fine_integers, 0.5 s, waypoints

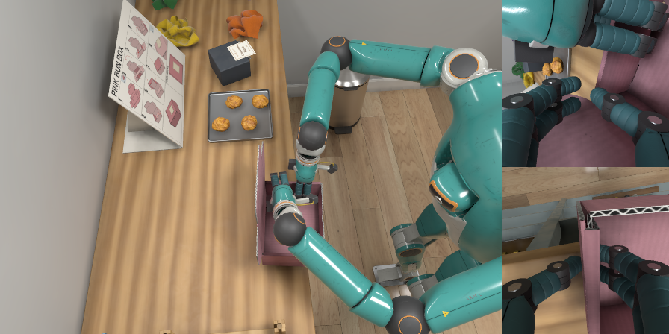R 482 -129 31, 10 6 -99, 20 98 8, 5, tips 0 -10 143, 12 12 146, -12 12 146. L 548 -111 116, -5 -82 -57, 0 57 -82, 8, tips 0 14 146, 12 -12 147, -12 -12 146. Base. Camera 653 468 1115, -3 -54 -84, -99 15 -5
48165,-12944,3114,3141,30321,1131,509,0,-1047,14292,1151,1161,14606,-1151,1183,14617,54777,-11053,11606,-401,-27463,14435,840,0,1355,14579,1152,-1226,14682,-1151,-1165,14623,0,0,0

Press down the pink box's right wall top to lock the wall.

48177,-12961,3016,3106,30340,634,0,0,-603,14152,1152,656,14384,-1152,584,14395,54359,-14250,9129,-730,-27492,14426,798,0,1349,14584,1152,-1214,14686,-1152,-1198,14636,0,-1,0
